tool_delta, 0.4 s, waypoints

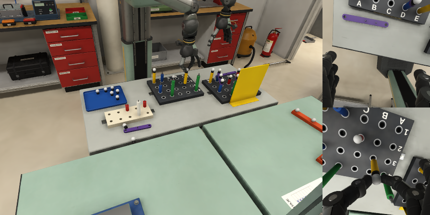R 162 545 965, 6 100 4, 75 -7 66, 11, tips 0 -15 143, 23 78 145, 0 14 145, -23 77 145. L 378 488 1210, 0 100 0, -87 0 -50, 126, tips 0 76 145, 23 -74 147, 0 -74 147, -23 -74 147. Base. Camera 1540, 3 65 76, 100 -4 0

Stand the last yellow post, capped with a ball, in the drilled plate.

R501498510500500499489t500532481i500501500m500453465r500500500 L500500500500500500500 B499500501
